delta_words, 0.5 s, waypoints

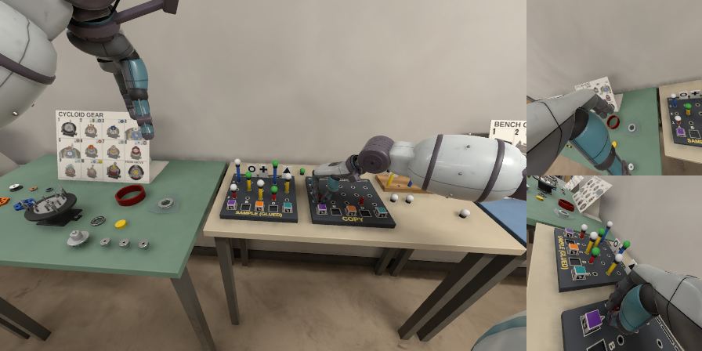R 211 485 578, -5 100 2, -65 -4 76, 1, tips 22 46 153, 33 67 154, 9 68 154. L -249 144 420, 0 100 0, 50 0 -86, 119, tips 22 14 152, 30 -130 154, 6 -130 154. Base. Camera 1352, 0 56 83, 100 0 0

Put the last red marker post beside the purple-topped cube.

R down 1 open 4t500498500i500502500m500502500 L right 0 B500500500
